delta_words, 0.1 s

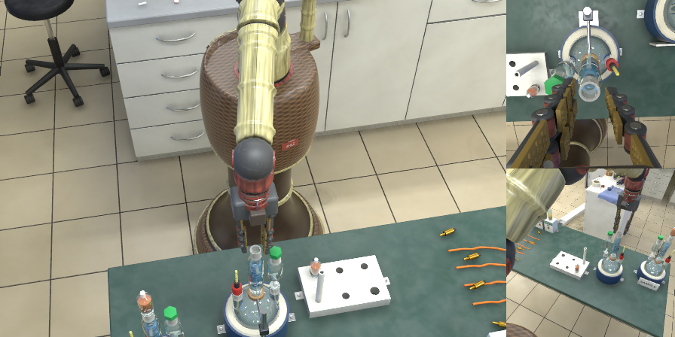R -8 1203 843, 0 100 0, -98 0 -18, 34. Camera 1568, -1 75 66, 100 1 0

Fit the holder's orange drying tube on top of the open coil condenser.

R right 7 up 19 away 20 tipaway 0 open 3
